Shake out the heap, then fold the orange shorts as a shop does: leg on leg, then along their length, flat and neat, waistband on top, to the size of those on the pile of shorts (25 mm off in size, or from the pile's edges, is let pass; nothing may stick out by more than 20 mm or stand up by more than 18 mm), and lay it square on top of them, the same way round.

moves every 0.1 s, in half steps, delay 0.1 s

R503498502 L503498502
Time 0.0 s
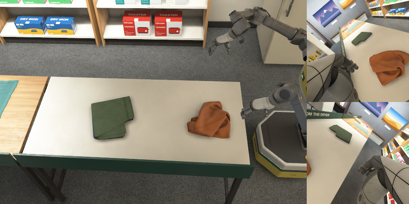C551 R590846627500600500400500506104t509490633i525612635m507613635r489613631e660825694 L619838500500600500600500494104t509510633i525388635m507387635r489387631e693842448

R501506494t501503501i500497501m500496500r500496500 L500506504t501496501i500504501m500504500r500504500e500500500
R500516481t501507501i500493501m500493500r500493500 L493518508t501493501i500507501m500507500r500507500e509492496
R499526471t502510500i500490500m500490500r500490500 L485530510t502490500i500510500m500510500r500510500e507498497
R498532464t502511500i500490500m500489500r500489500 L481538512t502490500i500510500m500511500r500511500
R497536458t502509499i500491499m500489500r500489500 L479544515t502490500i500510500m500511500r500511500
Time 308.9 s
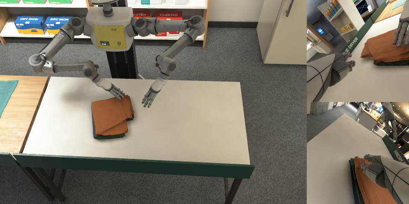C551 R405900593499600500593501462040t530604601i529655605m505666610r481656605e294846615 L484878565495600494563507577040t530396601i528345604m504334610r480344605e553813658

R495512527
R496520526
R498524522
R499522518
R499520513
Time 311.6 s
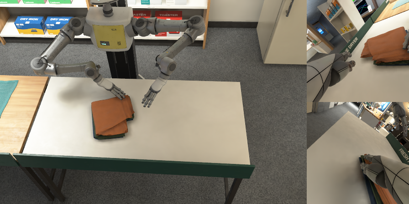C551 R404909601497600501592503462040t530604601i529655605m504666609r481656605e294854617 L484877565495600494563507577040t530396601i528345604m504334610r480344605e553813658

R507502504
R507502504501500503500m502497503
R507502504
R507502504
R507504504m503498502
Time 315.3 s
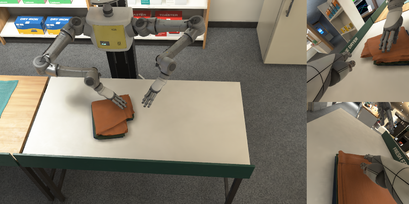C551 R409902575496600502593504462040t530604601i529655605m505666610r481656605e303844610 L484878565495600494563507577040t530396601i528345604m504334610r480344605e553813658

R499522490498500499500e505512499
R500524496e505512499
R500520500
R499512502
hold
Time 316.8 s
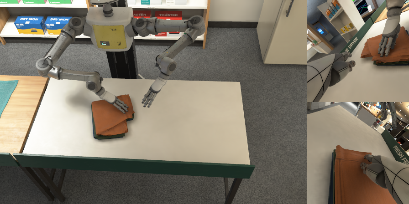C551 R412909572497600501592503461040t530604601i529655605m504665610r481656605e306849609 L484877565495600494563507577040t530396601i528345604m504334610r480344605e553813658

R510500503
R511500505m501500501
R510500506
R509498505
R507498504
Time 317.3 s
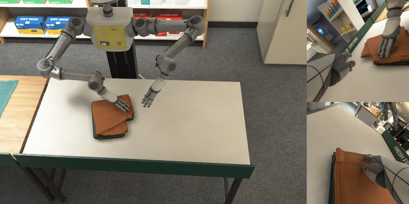C551 R414909573497600501592503461040t530604601i529655605m504666610r481656605e308850608 L484878565495600494563507577040t530396601i528345604m504334610r480344605e553813658

R507500504
R507500504
Rm502499501
hold
hold
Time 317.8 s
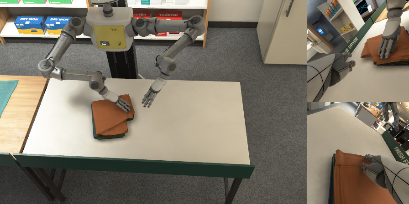C551 R416909573497600501592503461040t530604601i529655605m504666610r481656605e309850608 L484878565495600494563507577040t530396601i528345604m504334610r480344605e553813658

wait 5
Rm502498501
hold
Rm503498501
hold
Rm502499502
hold
hold
hold
Rm501499502
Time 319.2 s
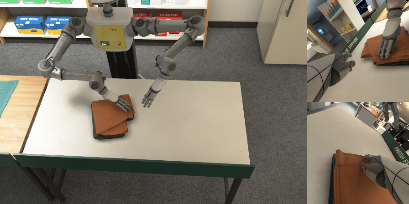C551 R416909573497600501592503461040t530604601i529655605m506666610r481656605e309850608 L484877565495600494563507577040t530396601i528345604m504334610r480344605e553813658

hold
Rm500499502
hold
Rm500499500
Rm500501498
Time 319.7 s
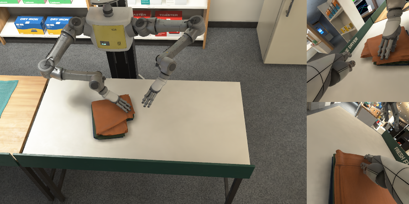C551 R416909573497600501592503461040t530604601i529655605m505665611r481656605e309850608 L484877565495600494563507577040t530396601i528345604m504334610r480344605e553813658

hold
Rm500501498
hold
Rm500501498
Rm500502496
Rm500503494
Rm500504493
Rm500504492
Rm500505490
Rm500505490
Rm500501497
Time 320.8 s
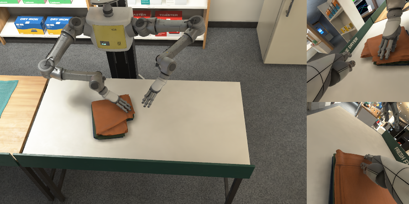C551 R416909573497600501592503461042t530604601i529655605m505669604r481656605e309850607 L484878565495600494563507577040t530396601i528345604m504334610r480344605e553813658

Rm500498504
Rm500496507
Rm500497506
Rm500497505
Rm500497504
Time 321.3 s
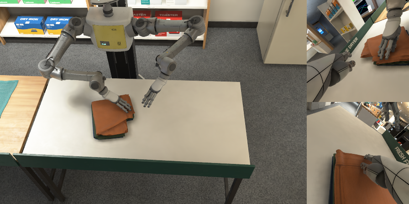C551 R416909573497600501592503461041t530604601i529655605m505668606r481656605e310850607 L484877565495600494563507577040t530396601i528345604m504334610r480344605e553813658

Rm500497504
Rm500497504
hold
hold
Rm500497503
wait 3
Rm499498503
hold
hold
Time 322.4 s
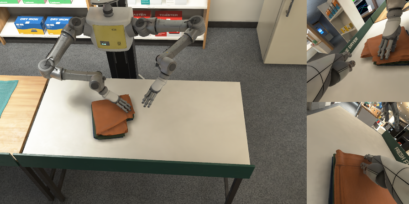C551 R416909573497600501592503461040t530604601i529655605m505666610r481656605e309850608 L484878565495600494563507577040t530396601i528345604m504334610r480344605e553813658

R497482501502500501500
R497466501
R497454501m500498502
R495452501501498503500m500501499
R488450493m501502498
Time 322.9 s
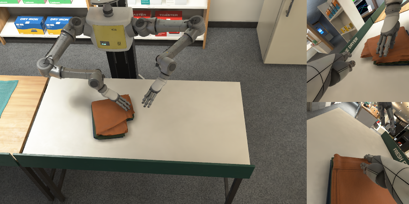C551 R415901573496600502592504462039t530604601i529655605m504664613r481656605e309844607 L484878565495600494563507577040t530396601i528345604m504334610r480344605e553813658

R481450486
R471452475
R462454465m500500499
R452452456
R446454453
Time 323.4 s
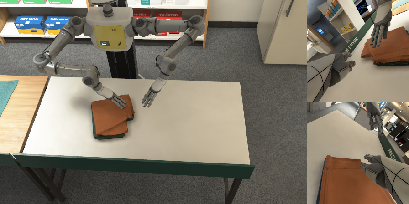C551 R409890566496600502593504462040t530604601i529655605m505665611r481656605e306837608 L484877565495600494563507577040t530396601i528345604m504334610r480344605e553813658

R441456455e478466513
R441456459
R440456468499500497500
R442456476499500495500
R440460483497502493500
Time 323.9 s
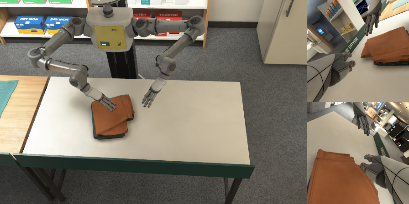C551 R394879555497600502593503463040t530604601i529655605m505666610r481656605e300829611 L484877565495600494563508577040t530396601i528345604m504334610r480344605e553814659

R439464484497502493500
R440466487497500493500
R442468491497500493500
R445472495497500493500
R448474497497500493500e473492521
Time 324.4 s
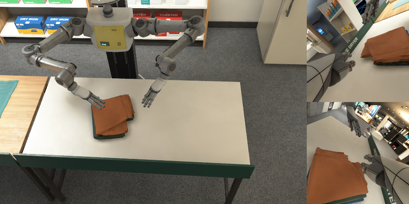C551 R378869551504600498592495462040t530604601i529655605m505666610r481656605e288827619 L484878565495600494563508577040t530396601i528345604m504334610r480344605e553814659

R454478498
R461482499498500496500
R476492502
hold
hold
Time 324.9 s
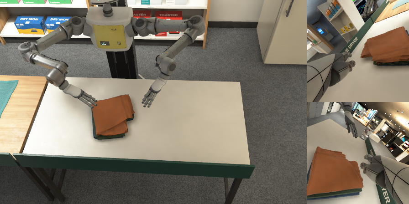C551 R370866550508600497592492462040t530604601i529655605m505666610r481656605e283826623 L484878565495600494563507577040t530396601i528345604m504334610r480344605e553813658

hold
hold
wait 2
R498496503
hold
hold
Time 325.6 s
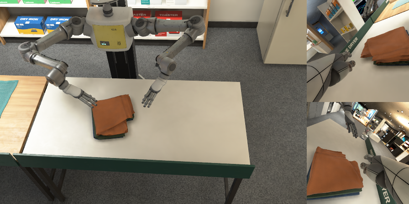C551 R371866550507600497592492462040t530604601i529655605m505666610r481656605e283826623 L484878565495600494563507577040t530396601i528345604m504334610r480344605e553813658

hold
Rt499498503i500498502m500500501
Rt495478520i499489512m500493508r501498502
Rt487442534i497475522m501476519r503488511
Rt482407531i497466525m501458523r505479517
Rt484407514i497468519m502458517r506469519
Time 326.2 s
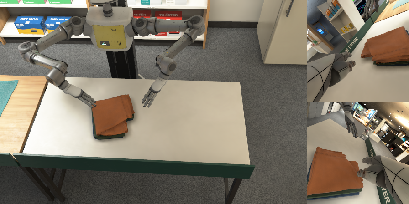C551 R371866550507600497592492462067t519554634i526633625m506642628r483645616e283826623 L484878565495600494563507577040t530396601i528345604m504334610r480344605e553813658

Rr505469515
Rt495469495m500486502r503478509
Ri500497501
Rm500497500
Lt499502503i500501503
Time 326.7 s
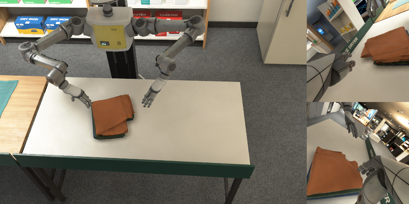C551 R371866550507600497592492462104t509490633i525612635m506613636r488614631e283826623 L484878565495600494563507577040t530396601i528345604m504334610r480344605e553813658

Lt495522519i499510512m501508507r501502503
Lt487558534i498525522m501524518r503512512
Lt482594531i497534525m502539522r506521518
Lt484593514i497532519m501539516r507534521
Lm501527509r505525514
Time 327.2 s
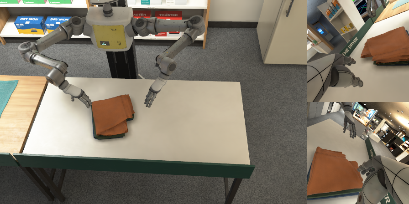C551 R371866550507600497592492462104t509490633i525612635m507613636r488614631e283826623 L484878565495600494563507577089t513480638i526378631m506372633r486365623e553813658

Lt496530495m500516503r502519508
Li500503501r501511503
hold
hold
Lt500501500
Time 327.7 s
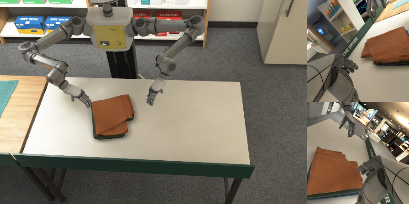C551 R371866550507600497592492462104t509490633i525612635m507613636r488614631e283826623 L484878565495600494563507577104t509510633i525388635m506387636r489387631e553813658

hold
hold
hold
hold
hold
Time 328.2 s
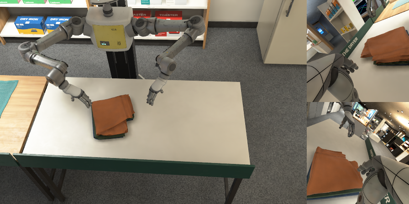C551 R371866550507600497592492462104t509490633i525612635m507613636r488614631e283826623 L484878565495600494563507577104t509510633i525388635m506387636r489387631e553813658

hold
hold
hold
hold
hold
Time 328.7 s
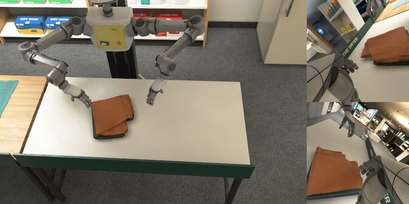C551 R371866550507600497592492462104t509490633i525612635m507613636r488614631e283826623 L484878565495600494563507577104t509510633i525388635m506387636r489387631e553813658

done
